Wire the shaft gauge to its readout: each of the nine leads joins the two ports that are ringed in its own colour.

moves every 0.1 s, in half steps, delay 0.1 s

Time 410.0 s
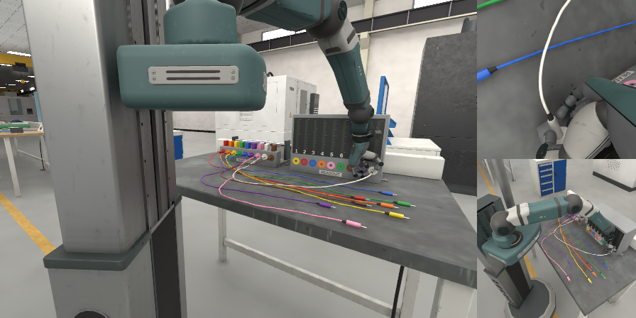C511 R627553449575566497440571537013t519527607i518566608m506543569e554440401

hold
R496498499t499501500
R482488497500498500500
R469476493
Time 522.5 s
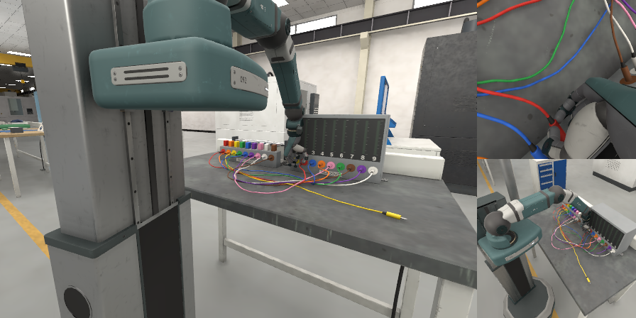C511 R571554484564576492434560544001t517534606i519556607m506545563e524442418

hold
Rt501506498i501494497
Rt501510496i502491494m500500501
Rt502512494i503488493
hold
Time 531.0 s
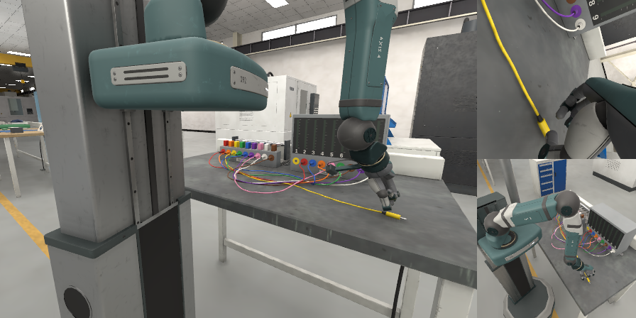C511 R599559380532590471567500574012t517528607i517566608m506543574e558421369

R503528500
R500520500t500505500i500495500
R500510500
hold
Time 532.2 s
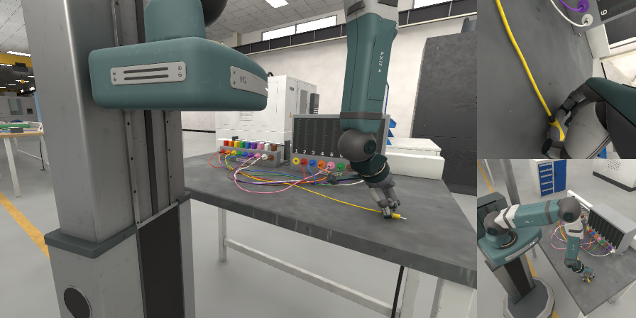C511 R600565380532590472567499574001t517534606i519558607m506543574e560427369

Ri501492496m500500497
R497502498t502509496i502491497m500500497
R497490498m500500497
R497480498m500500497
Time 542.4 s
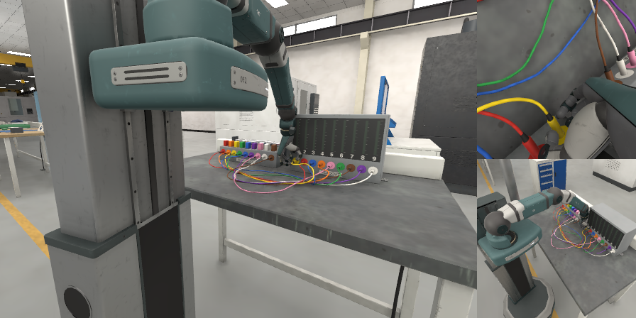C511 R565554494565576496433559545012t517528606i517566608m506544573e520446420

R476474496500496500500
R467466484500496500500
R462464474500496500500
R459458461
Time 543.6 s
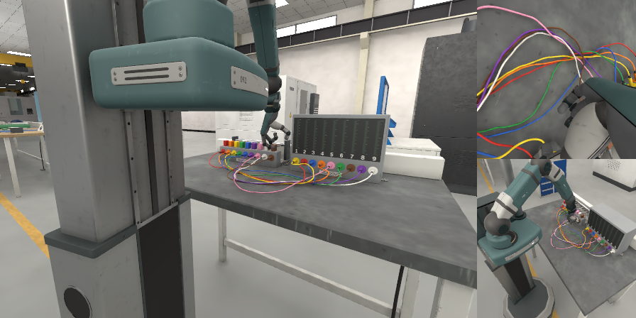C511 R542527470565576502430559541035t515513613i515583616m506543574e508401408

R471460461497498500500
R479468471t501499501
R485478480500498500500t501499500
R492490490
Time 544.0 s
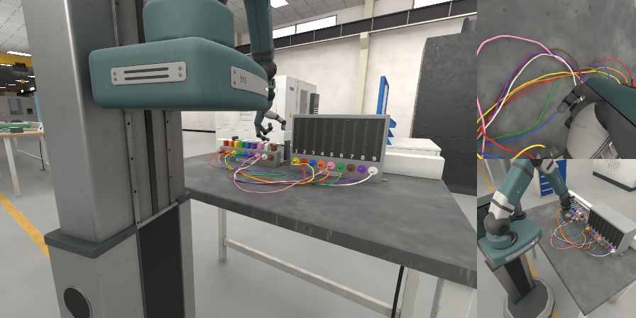C511 R536518461565576502430559539039t514510616i515584617m506543574e504391400

hold
hold
hold
hold
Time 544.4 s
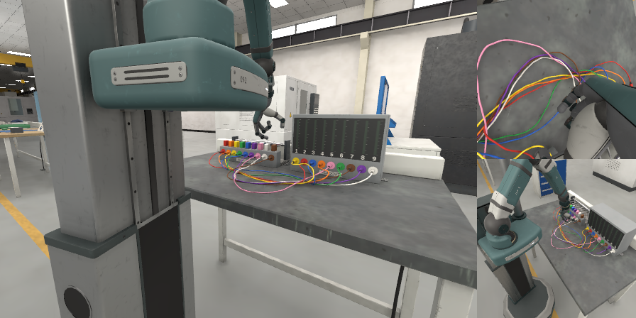C511 R535517460565576503429559539040t515509615i515584617m506543574e503390399

hold
hold
hold
hold
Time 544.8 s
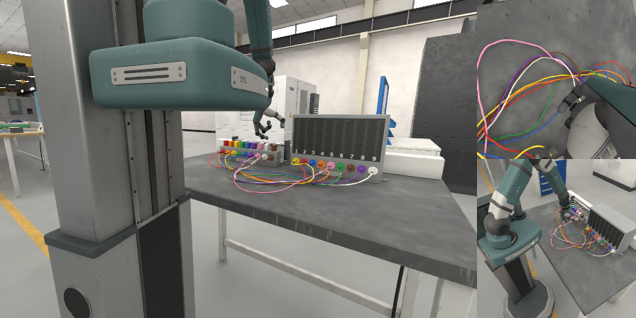C511 R535517460565576503429559539040t515509615i515584617m506543574e503390399

hold
hold
hold
hold
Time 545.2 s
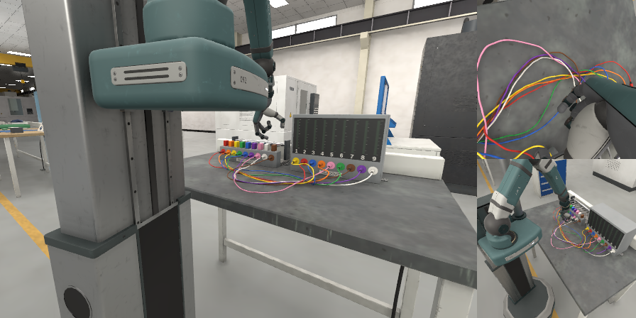C511 R535517460565576503429559539040t515509615i515584617m506543574e503390399

done
